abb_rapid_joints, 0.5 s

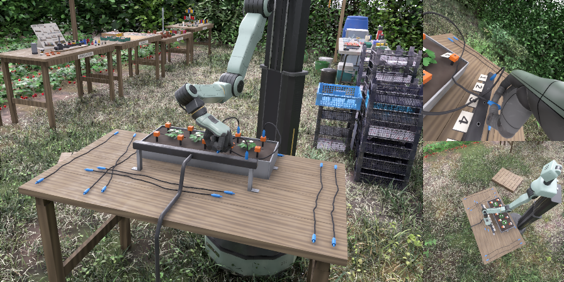R joints -24 28 73 42 -103 -89, 506 339 912, -3 6 -100, -54 84 7, 0, tips 22 44 128, 25 66 131, 8 54 76, -13 51 68. Torso joints 734. Base. Camera 1267 1435 1507, -51 -77 -38, -84 54 3
MoveAbsJ [-24.3,27.8,73.0,41.8,-103.2,-89.3], vmax, fine, tool0;
g_MoveTo 0.0;
Set_thumb [21.9,43.7,127.7];
Set_index [24.8,66.3,130.8];
Set_middle [8.5,54.2,76.2];
Set_ring [-13.5,51.3,67.8];
Set_torso [733.9];
Set_base [0.0,0.0,0.0];

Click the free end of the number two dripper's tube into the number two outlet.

MoveAbsJ [-25.7,31.4,65.0,40.3,-101.5,-92.9], vmax, fine, tool0;
Set_thumb [25.8,66.7,114.6];
Set_index [29.6,44.2,115.4];
Set_middle [8.4,54.1,76.5];
Set_ring [-13.4,50.5,68.4];
